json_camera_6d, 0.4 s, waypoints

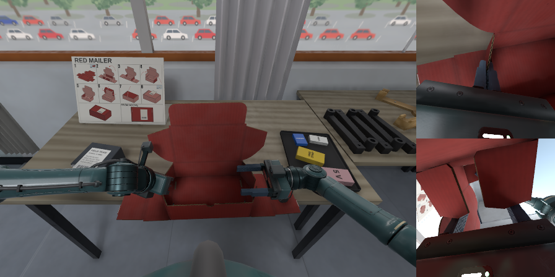R 103 123 548, -100 3 0, 2 66 -75, 73. L -134 134 589, 23 23 94, 93 24 -29, 2. Base. Head 0 41. Camera 535, 0 -75 -66
{"right": {"position": [0.103, 0.123, 0.548], "rotation": [0.026, 0.747, 0.664, 0.021, 0.664, -0.748], "gripper": 0.073}, "left": {"position": [-0.134, 0.134, 0.589], "rotation": [0.289, -0.943, 0.162, 0.929, 0.236, -0.286], "gripper": 0.002}, "base": [0.000, 0.000, 0.000], "head": [0.001, 0.721]}

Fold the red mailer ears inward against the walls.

{"right": {"position": [0.103, 0.130, 0.554], "rotation": [0.034, 0.750, 0.661, 0.018, 0.660, -0.751], "gripper": 0.073}, "left": {"position": [-0.138, 0.132, 0.578], "rotation": [0.265, -0.945, 0.194, 0.936, 0.204, -0.285], "gripper": 0.042}, "base": [0.000, 0.000, 0.000], "head": [-0.002, 0.721]}
